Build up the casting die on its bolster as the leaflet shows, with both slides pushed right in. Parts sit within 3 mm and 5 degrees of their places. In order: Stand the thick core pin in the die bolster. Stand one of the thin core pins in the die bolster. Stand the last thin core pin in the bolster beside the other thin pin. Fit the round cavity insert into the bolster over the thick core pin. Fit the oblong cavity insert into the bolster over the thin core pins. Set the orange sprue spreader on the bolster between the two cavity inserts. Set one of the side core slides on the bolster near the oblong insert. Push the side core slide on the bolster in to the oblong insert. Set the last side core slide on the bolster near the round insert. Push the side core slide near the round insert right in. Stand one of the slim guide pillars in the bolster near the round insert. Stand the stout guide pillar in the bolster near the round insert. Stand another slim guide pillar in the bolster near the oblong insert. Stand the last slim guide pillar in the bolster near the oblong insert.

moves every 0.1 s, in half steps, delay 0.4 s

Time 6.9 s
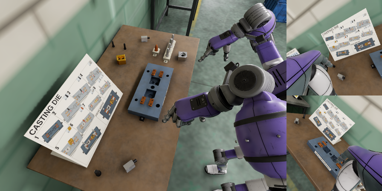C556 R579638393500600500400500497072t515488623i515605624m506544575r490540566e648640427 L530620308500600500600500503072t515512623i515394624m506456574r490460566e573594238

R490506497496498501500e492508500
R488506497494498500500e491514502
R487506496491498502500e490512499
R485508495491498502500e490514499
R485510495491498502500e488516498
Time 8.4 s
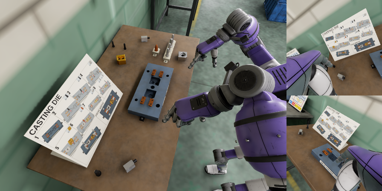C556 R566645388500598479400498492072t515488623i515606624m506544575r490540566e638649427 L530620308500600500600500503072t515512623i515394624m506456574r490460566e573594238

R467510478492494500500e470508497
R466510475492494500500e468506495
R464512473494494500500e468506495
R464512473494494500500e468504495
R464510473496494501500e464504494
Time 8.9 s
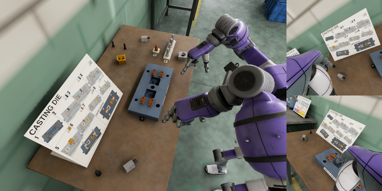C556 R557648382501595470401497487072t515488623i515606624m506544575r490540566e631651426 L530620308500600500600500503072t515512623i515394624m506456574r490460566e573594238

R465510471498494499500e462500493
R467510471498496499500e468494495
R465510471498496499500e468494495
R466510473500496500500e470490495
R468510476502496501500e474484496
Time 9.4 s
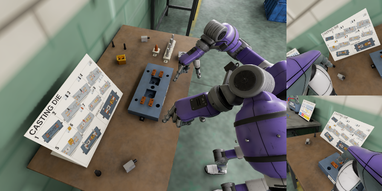C556 R547651375504594466402497481072t515488623i515606624m506544575r490540566e621651425 L530620308500600500600500503072t515512623i515394624m506456574r490460566e573594238

R469510478e473482494
R470510481504498501500e476480495
R472512483506498500500e476478495
R472510488506500500500e478474496
R473510492506500500500e482472497
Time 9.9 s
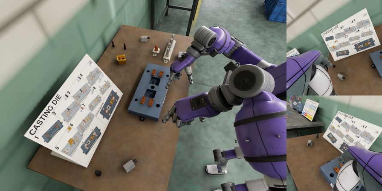C556 R538653368506594467403498478072t515488623i515606624m506544575r490540566e613647424 L530620308500600500600500503072t515512623i515394624m506456574r490460566e573594238

R474510496508502502500e488472498
R475510499508502502500e492472500
R476510503508504500500e488472497
R477510508510504501500e490472497
R480510513510504501500e494472498
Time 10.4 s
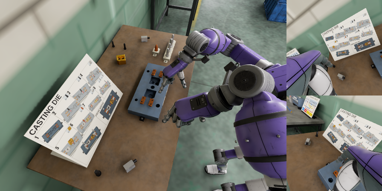C556 R530656365506596474403500477072t515488623i515606624m506544575r490540566e607641422 L530620308500600500600500503072t515512623i515394624m506456574r490460566e573594238

R480508517510504503500e496474499
R482508520510506503500e498476499
R483508522508506500500e500476500 Le500502500
R484506525508506500500e502474501 Le500502500
R486504525510506503500e504478499
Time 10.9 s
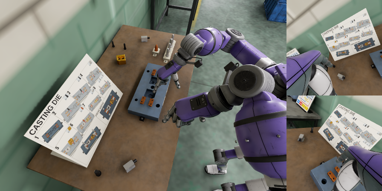C556 R524659368505598482402501480072t515488623i515606624m506544575r490540566e605633422 L530620308500600500600500503072t515512623i515394624m506456574r490460566e573594238

R488504526510508503500e506480502 Le502496501
R490504528508508502500e506480500
R491502529506506502500e506482500
R492502527506506502500e504482499
R494502527508506502500e504484499
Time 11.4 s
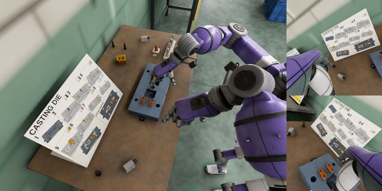C556 R520661375503599490401501487072t515488623i515606624m506544575r490540566e605627422 L530620308500600500600500503072t515512623i515394624m506456574r490460566e573594238

R495502525506506500500e502486499
R495502524506506502500e504488499
R496500522506504502500e508494502
R498500520504504501500e504496501
R497500518502504501500e506494502
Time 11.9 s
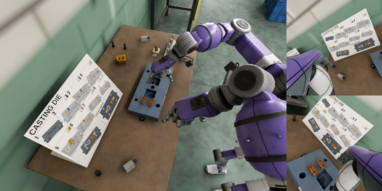C556 R518661383501600496400501493072t515488623i515606624m506544575r490540566e607622422 L530620308500600500600500503072t515512623i515394624m506456574r490460566e573594238

R498500514502504501500e502490499
R499500510
R500500506502500501500
hold
hold
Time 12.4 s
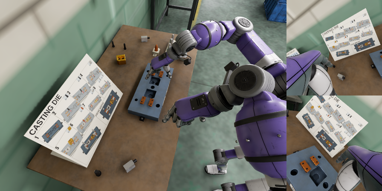C556 R517661388500600499400500497072t515488623i515606624m506544575r490540566e608620422 L530620308500600500600500503072t515512623i515394624m506456574r490460566e573594238

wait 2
B501498500
B502495500
B502492500
B503489500
B505486500
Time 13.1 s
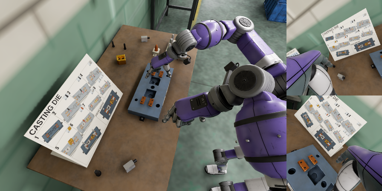C556 R517661389500600500400500497072t515488623i515606624m506544575r490540566e609620422 L530620308500600500600500503072t515512623i515394624m506456574r490460566e573594238

B506483500
B507480500
B507478500
B508475500
B509473500
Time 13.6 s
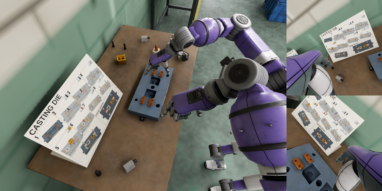C556 R514661395500600500400500497072t515488623i515606624m506544575r490540566e606620429 L528620314500600500600500503072t515512623i515394624m506456574r490460566e571594245

B509471500
B510469500
B511467500
B511466500
B512465500
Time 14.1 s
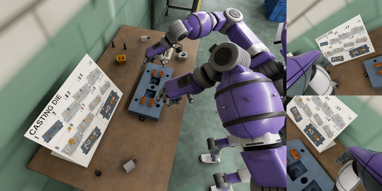C556 R509661409500600500400500497072t515488623i515606624m506544575r490540566e601620443 L523620328500600500600500503072t515512623i515394624m506456574r490460566e566594259

B513463500
B513462500
B513461500
B512461500
B513460500
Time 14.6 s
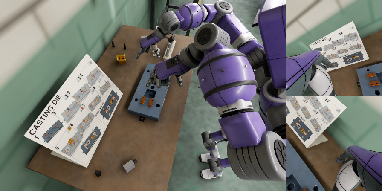C556 R503661428500600500400500497072t515488623i515606624m506544575r490540566e594620461 L516620347500600500600500503072t515512623i515394624m506456574r490460566e559594277

B513460500
B513461500
B512462500
B512463500
B512464500
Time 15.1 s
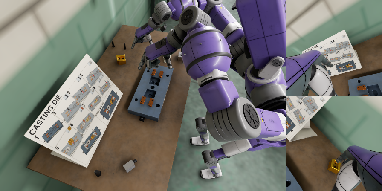C556 R495661450500600500400500497072t515488623i515606624m506544575r490540566e587620483 L508620369500600500600500503072t515512623i515394624m506456574r490460566e551594299

B512464500
B511466500
B511467500
B510470500
B510471500
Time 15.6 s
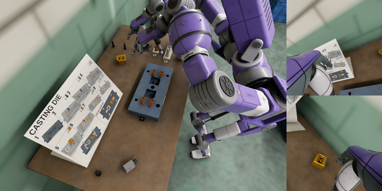C556 R487661470500600500400500497072t515488623i515606624m506544575r490540566e579620503 L501620389500600500600500503072t515512623i515394624m506456574r490460566e544594319

B509473500
B508476500
B507479500
B506481500
B505484500
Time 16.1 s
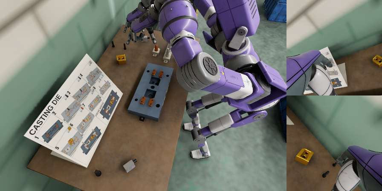C556 R481661486500600500400500497072t515488623i515606624m506544575r490540566e573620519 L495620405500600500600500503072t515512623i515394624m506456574r490460566e538594335

B504487500
B504490500
B503493500
B501496500
hold
